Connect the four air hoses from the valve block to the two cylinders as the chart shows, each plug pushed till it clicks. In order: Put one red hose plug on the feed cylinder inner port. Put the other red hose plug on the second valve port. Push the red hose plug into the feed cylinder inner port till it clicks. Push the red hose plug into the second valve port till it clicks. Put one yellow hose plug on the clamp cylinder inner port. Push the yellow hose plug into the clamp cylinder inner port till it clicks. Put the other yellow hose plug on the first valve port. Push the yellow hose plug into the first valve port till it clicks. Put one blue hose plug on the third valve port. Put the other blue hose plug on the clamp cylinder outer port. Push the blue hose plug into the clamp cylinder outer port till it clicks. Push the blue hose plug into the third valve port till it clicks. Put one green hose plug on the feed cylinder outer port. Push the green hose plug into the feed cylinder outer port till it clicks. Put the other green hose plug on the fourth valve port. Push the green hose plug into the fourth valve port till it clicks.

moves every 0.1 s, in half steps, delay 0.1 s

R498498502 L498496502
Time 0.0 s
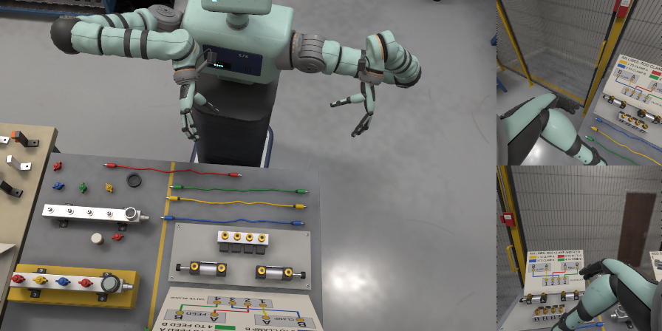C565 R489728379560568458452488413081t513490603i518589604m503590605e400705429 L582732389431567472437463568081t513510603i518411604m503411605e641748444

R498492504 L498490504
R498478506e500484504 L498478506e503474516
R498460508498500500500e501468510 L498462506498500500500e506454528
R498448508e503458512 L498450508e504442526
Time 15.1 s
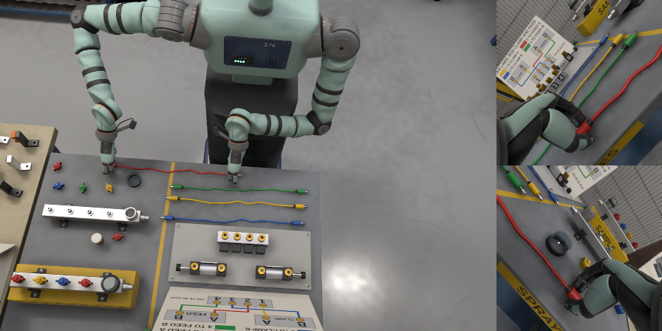C565 R406815387488599497496497400018t512524604i518554606m504555605e392741475 L509815382504600497506503600017t513476604i518446606m503446605e579791422

Rt501504500i500494500m500496500 Lt500496500i500506500m500504500
Rt501499500i500499499m500495500 Lt500499500i500501500m500504500
Rt501501500i500498499m500499500 Lt500501500m500505500
R502498500t501509497i499493497m500499499 Lt500494498i500506498m500501499
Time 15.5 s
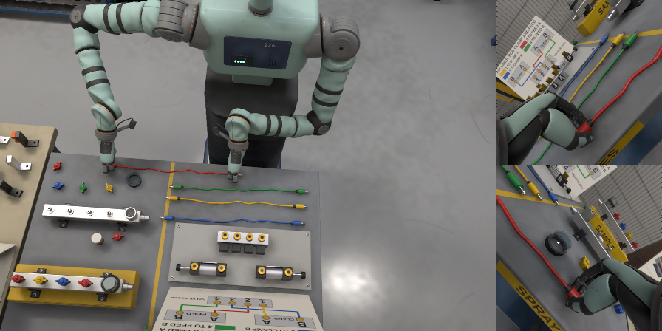C565 R406815387488599497496496400014t512525605i518551606m504551605e392741475 L509815382504600497506503600013t513475605i518449606m503449605e579791422

Rt502518494i499488496m500497498 L502498502t501485495i499512496m500502498
Rt502524491i499485494m500495497 Lt502478492i499516494m500504497
Rt502522492m500494498 Lt503477491m500506497
Lt503478492
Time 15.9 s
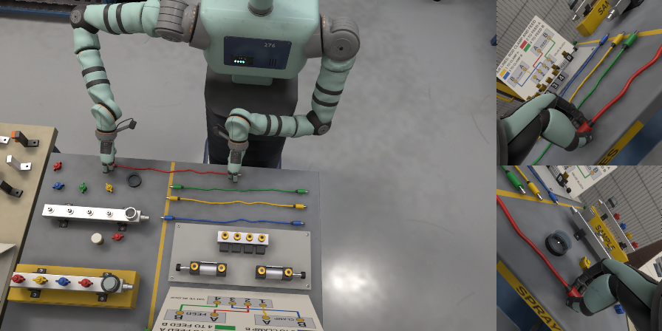C565 R406815387488599497496496400011t512527604i517550605m503551605e392741475 L509815382504600497506503600011t512474604i518451605m503449605e579791422

hold
R502492502 L502494500
R504474502498502496500 L500476500500500504500e498498496
R506450500495504490500 L498456502499500510500e494500500
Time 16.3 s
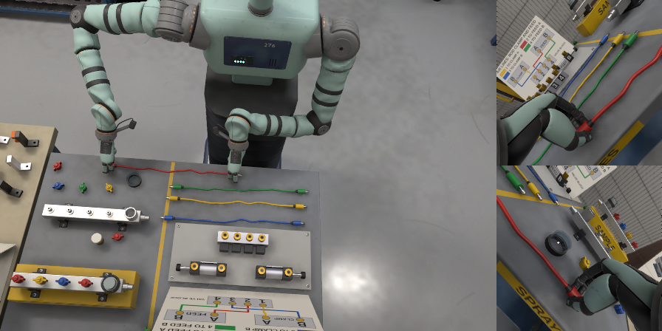C565 R406814387489599497495496400011t512527604i517550605m503551605e392739476 L509814382504600497506503600010t512473604i518451606m503449605e579791422

R510424501493506483500 L496436502501500516500e488502505
R516410497491508479500 L496422500501500520500e483502507
R533416480490508475500 L503422490502500524500e496498500
R549434463488510469500 L514434477502500530500e515496489
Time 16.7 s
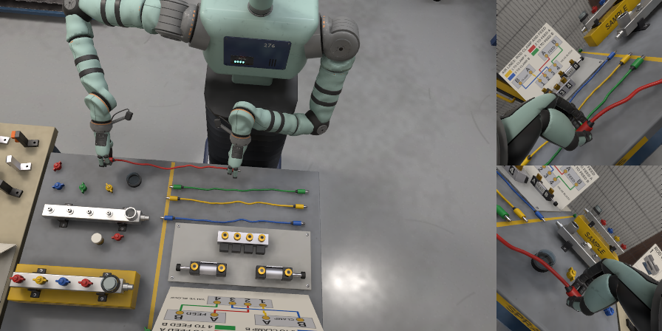C565 R409798386502600491489492401011t512527604i517550605m503551605e390727477 L507800381490599497505504600010t512473604i518451606m503449605e578791423

R560460446486512467500 L523458466502500532500e546492477
R569480435486512467500 L527478458504500534500e571484465
R573490431486512467500 L531490454504500534500e585480468
R575494429486510467500 L535498452502500534500e585480482
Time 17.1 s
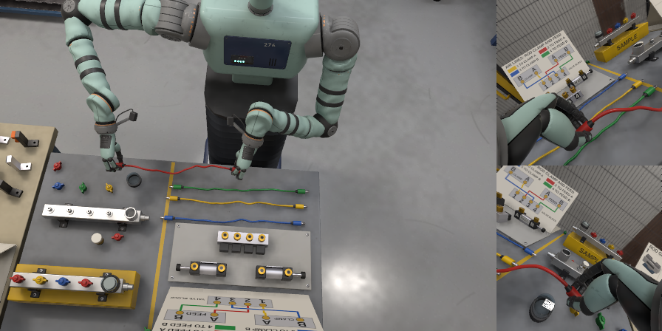C565 R423791373525595481478487403011t512527604i517550605m503551605e390739469 L511792373466594499505502600010t512473604i518451606m503449605e592788417

R577494431484510467500 L537500453502500534500
R577494431484512469500 L537500453502500534500
R577494431486512469500 L537500453502500534500
R577494431486512467500 L535500452502500534500
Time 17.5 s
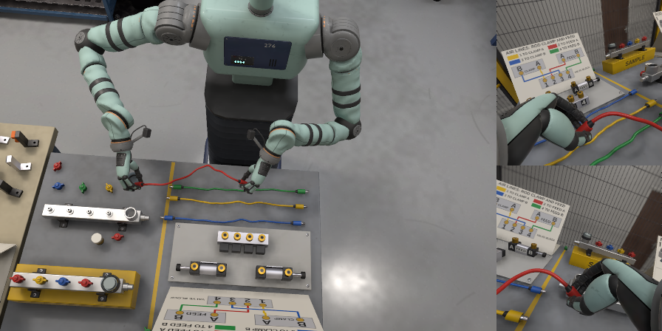C565 R440790357545584469466484407011t512527604i517550605m503551605e398761458 L518792362444583501505502600010t511473604i518451605m503449605e608784417

R575496431484512467500 L535502452504500534500t505479492
R575496431484512467500i499486495m501493497 L535502452502500534500
R577496431486512467500 L535502454502500534500
R577496431486512469500 L535502454502500534500
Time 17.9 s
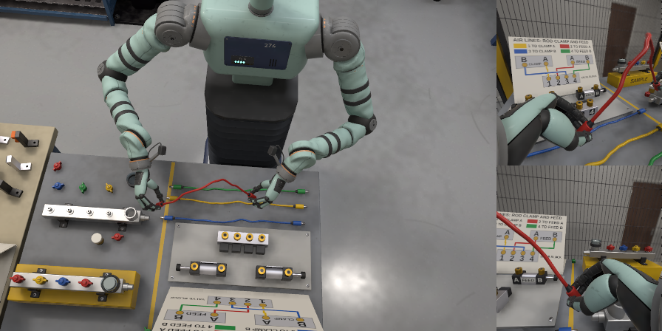C565 R457789341561566457454485412011t511527604i517550605m504551605e415779446 L525792351424566502505501600011t512473604i518451605m503449605e617781419

R579498431486512469500 L533502452502500534500
R577498433486512469500 L533500454502500534500
R569498439486512471500 L529500460502500532500
R560498446488512475500 L525500464502500528500
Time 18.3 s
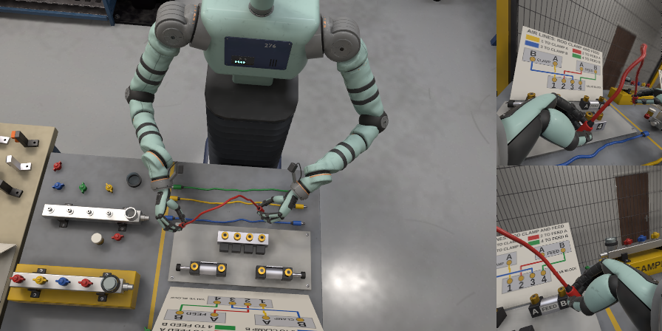C565 R474788325571545446444490418011t511527604i517550605m504551605e437789436 L532793341410544504505501600010t512473604i518451606m503449605e624773415

R558498450490510477500 L527500464502498524500e516462467
R558498450490510477500 L527500462502498522500e480520503
R556498450490510475500 L523500464502498524500
R558504450490510477500 L520500467502500526500
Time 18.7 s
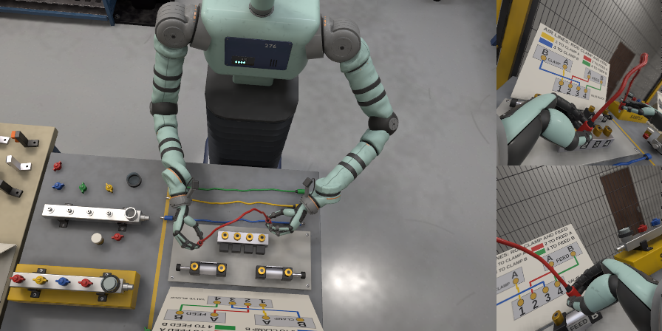C565 R487787313574527438437495423011t511527604i517550605m504551605e455791428 L538793332404527504504500600010t512473604i518451606m503450605e621775414

R558512448489510479500 L520500467500500526500
R551522458493506483500e565480463 L518500469500500522500
R536532472e536482472 L516500477501498518500
R519526487500502498500e521490483 L507498486501498512500
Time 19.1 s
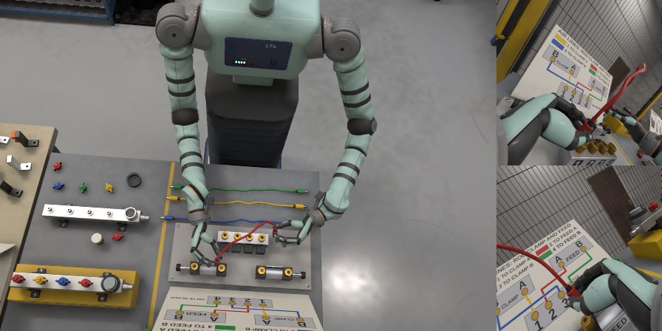C565 R499790302573513433433500426011t511527604i517550605m504551605e469788420 L543793324400509505505500600010t513474604i519451606m503450604e610782415

hold
hold
hold
L500496502
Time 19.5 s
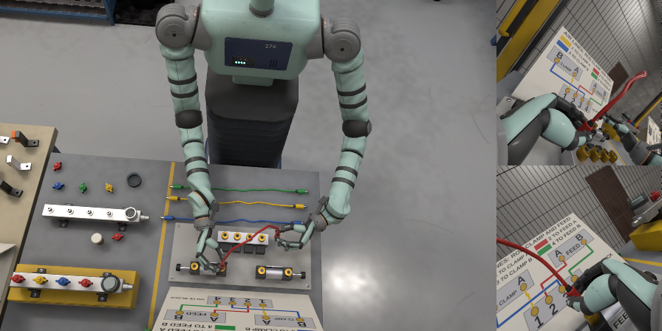C565 R501793301573513433432500427011t511527604i517550605m504551605e470787420 L543793323400505504504500600010t513474604i518451606m503450604e609782414

hold
Rt504521491m500493496
R496498502 L496496502
hold
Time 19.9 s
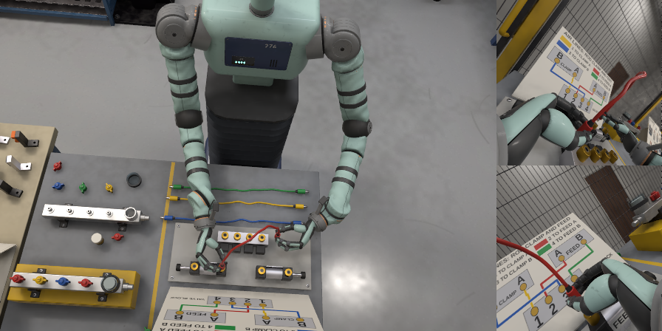C565 R500793301573513433432500427010t512527604i517550606m504551605e470787420 L543793323400505504504499600010t513474604i519451606m503450604e609782414

L498496504
hold
hold
R500500504498500498500
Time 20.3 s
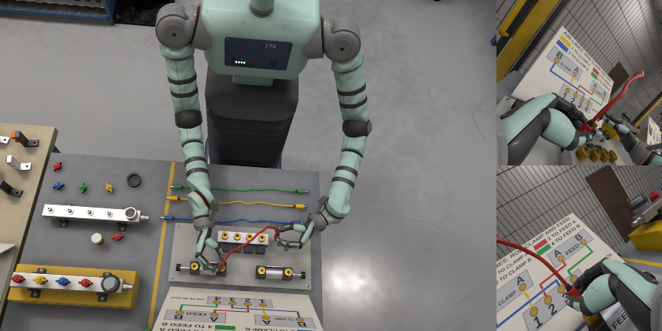C565 R500793301573513433432500427010t512528604i517550606m504551604e470787420 L543793323400505504504499600010t513474604i519451606m503450604e609782414

R500504504498500496500
R500508504
R500508504500500498500
R500510502
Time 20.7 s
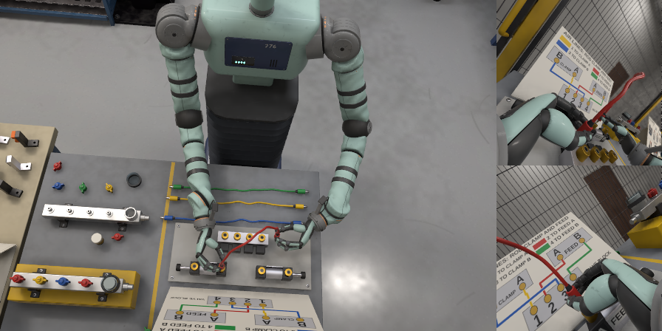C565 R500795302573511433432501427010t512528604i517550606m504551604e471788420 L543793323400505504504499600010t513474604i518451606m503450604e609782414

R498508502
R498504502 Li498515494m501506498
hold
hold
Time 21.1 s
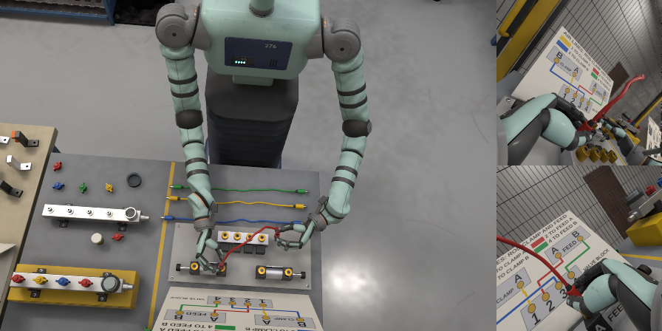C565 R500797301573511433432501427010t513528604i517550606m504551604e471787420 L543793323400505504504499600010t513474604i517451606m504450605e609782414

Rt502520492
hold
hold
R500502502
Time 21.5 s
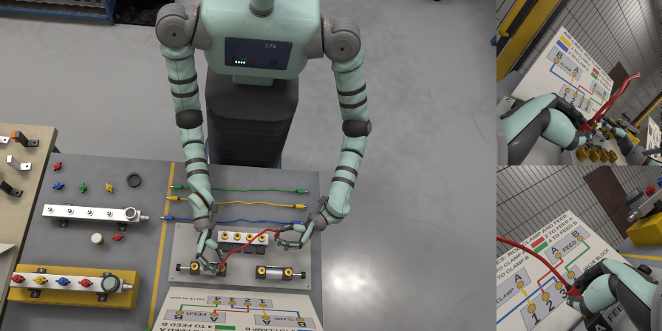C565 R500797301573511433432501427010t513528604i517550606m504551604e471787420 L543793323400505504504499600010t513474604i517451606m504450605e609782414

R500506502
R500508502
R500508502
R500506502
